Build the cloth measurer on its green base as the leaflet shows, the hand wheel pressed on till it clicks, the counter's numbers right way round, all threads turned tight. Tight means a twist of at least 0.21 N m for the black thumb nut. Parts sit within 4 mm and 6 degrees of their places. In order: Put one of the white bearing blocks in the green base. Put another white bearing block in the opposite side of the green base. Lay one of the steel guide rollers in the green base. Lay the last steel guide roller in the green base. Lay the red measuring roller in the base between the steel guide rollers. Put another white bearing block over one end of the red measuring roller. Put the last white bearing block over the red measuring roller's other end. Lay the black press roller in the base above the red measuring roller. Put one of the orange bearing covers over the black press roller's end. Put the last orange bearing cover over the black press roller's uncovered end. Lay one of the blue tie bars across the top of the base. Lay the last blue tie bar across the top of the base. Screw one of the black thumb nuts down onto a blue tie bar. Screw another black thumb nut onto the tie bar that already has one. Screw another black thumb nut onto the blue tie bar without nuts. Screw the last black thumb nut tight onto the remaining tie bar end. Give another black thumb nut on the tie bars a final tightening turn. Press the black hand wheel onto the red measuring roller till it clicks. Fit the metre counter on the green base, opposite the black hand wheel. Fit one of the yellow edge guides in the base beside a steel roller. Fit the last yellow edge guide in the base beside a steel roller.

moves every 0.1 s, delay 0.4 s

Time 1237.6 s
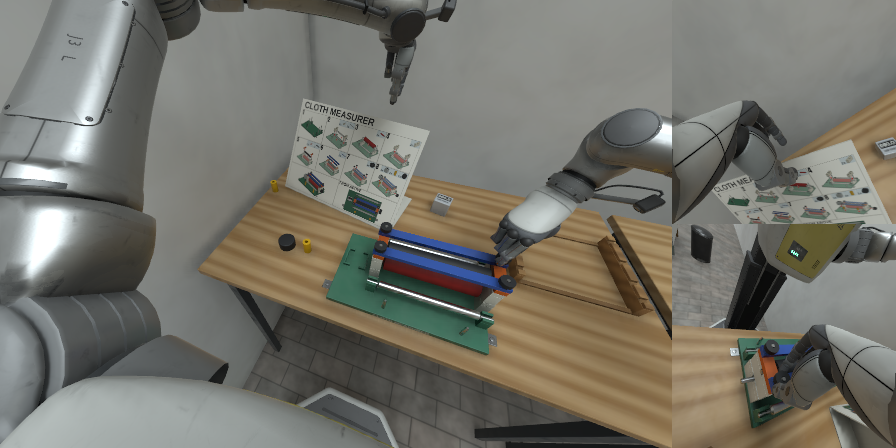C548 R584600316500600501411500454009t516533634i517569635m507548568r489546560e640535253 L533550402500600500465500406024t514477634i516421636m507453580r489457571e442498338

Rt504539482
Rt504539482
Rt504539482
Rt504539482
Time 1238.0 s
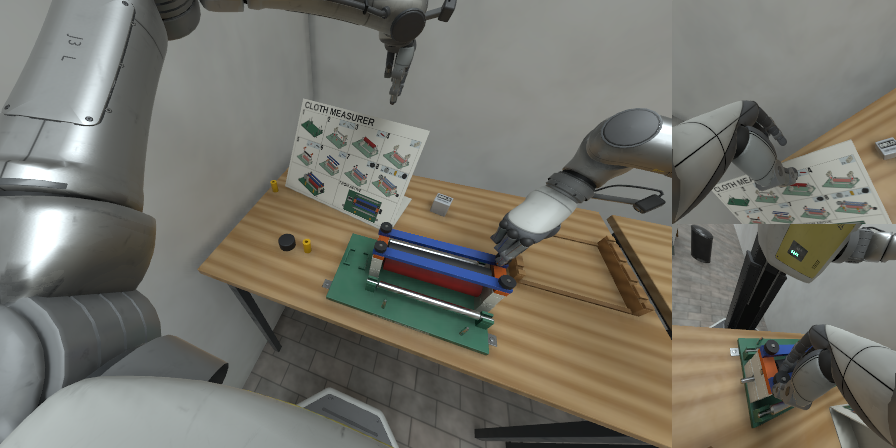C548 R584600316500600501411500454009t516533633i517569635m507548568r489546560e640535253 L533550402500600500465500406024t514477634i516421636m507453580r489457571e442498338

Rt504539482
Rt504539482
Rt504539482
Rt504539482
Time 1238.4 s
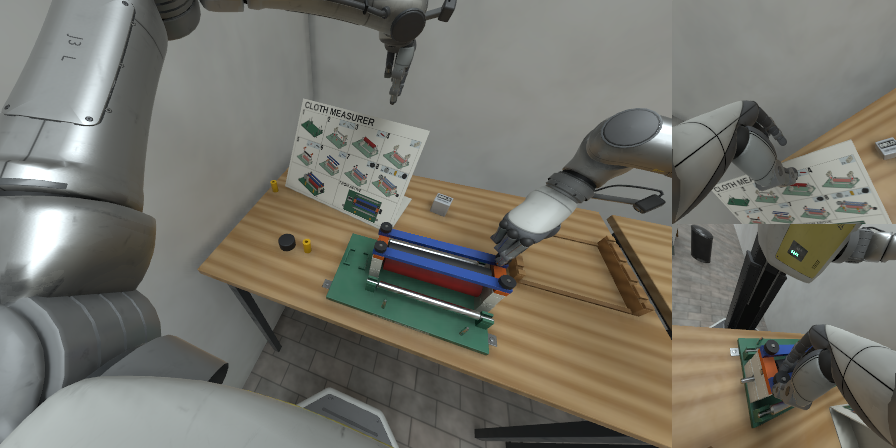C548 R584600316500600501411500454009t516533634i517569635m507548568r489546560e640535253 L533550402500600500465500406024t514477634i516421636m507453580r489457571e442498338

R499499501500508500500t504539482
R499499501500517500500t504539482e504495489
R499499500500522500500t504538482
R499499500501522500500t504538482
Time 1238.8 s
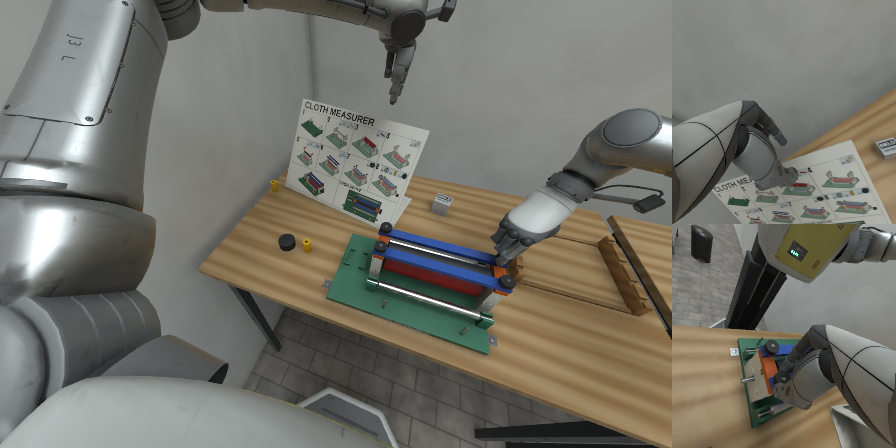C548 R584600316500600501411500454009t516533634i517569635m507548568r489546560e640535253 L533550402500600500465500406024t514477634i516421636m507453580r489457571e442498338

R499499501501515500500t504538482
Rt504538482
R499499501500502500500t504538482
Rt504538482
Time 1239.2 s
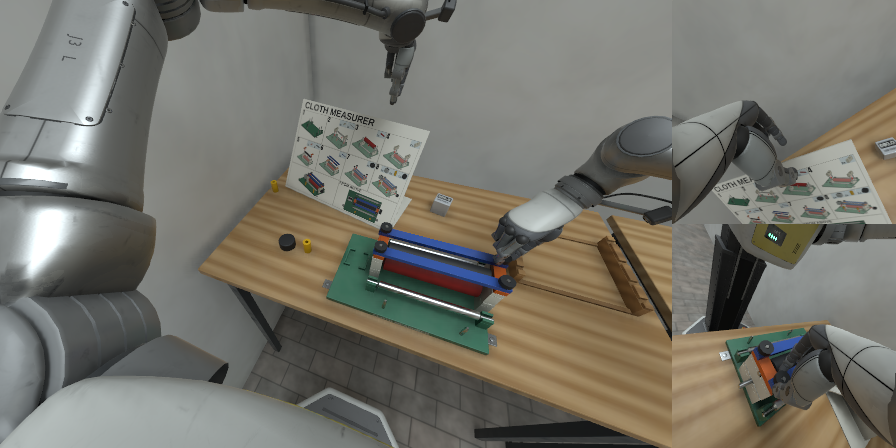C548 R584601316500600500402500482009t516534634i518569635m507548568r489546560e643533246 L533551402500600500465500406024t514477634i516421636m507453580r489457571e442498339

Rt504538482
Rt504538482
R499499501501508499500t504538482
R499499501500517499500t504538482
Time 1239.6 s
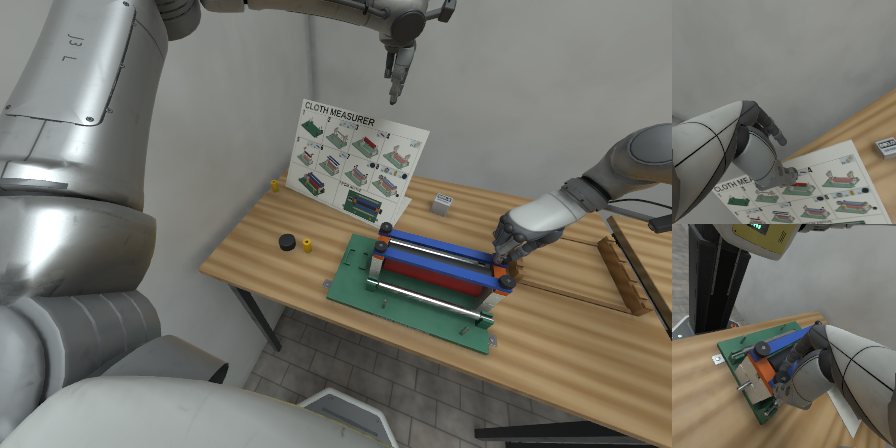C548 R584601316500600500401500487009t516534633i518569635m507548568r489546560e643533245 L533551402500600500465500406024t514477634i516421636m507453580r489457571e442498339

R499499501500522500500t504538482
R500499501501523500500t504538482e503492484
R500499501501516500500t504538482
Rt504538482
Rt504538482
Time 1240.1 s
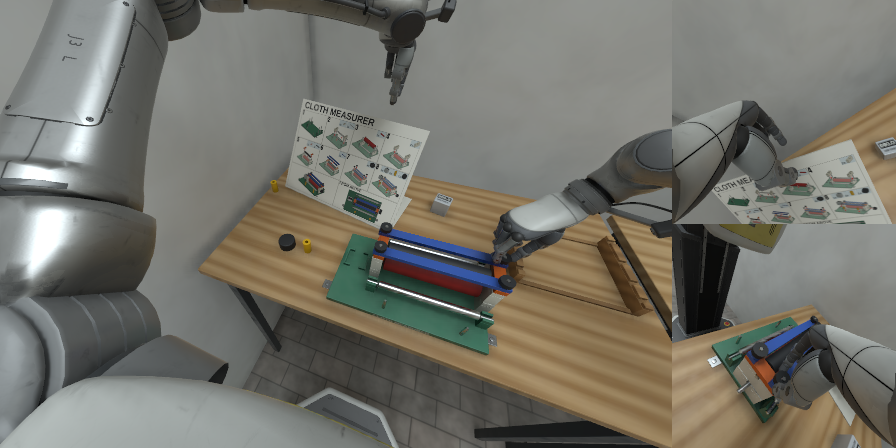C548 R584601316500600500400500504009t516534634i518569635m507548568r489546560e644532240 L533551402500600500465500406024t514477634i516421636m507453580r489457571e442498339

Rt504538482
R500498501500501499500t504538482
R500498501500508499500t505538482
R500499501501517499500t505538482
